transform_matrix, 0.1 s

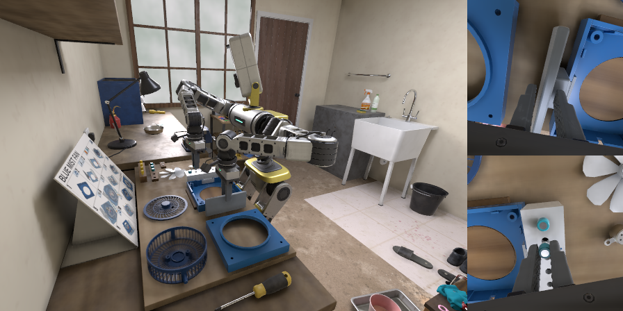R 354 65 110, 0 0 -100, 12 -99 0, 14. L 312 320 87, -1 0 -100, -2 -100 0, 24. Base. Camera 590 959 514, -40 -84 -36, -91 42 3
right matrix: 0.993 0.119 -0.005 0.354 0.119 -0.993 0.000 0.065 -0.005 0.000 -1.000 0.110; gripper: 0.014
left matrix: 1.000 -0.015 -0.010 0.312 -0.015 -1.000 -0.002 0.320 -0.010 0.002 -1.000 0.087; gripper: 0.024
base: 0.000 0.000 0.000

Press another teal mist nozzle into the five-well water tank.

right matrix: 0.993 0.118 -0.005 0.355 0.118 -0.993 -0.001 0.064 -0.005 0.000 -1.000 0.098; gripper: 0.000
left matrix: 1.000 -0.016 -0.009 0.312 -0.016 -1.000 0.000 0.320 -0.009 0.001 -1.000 0.087
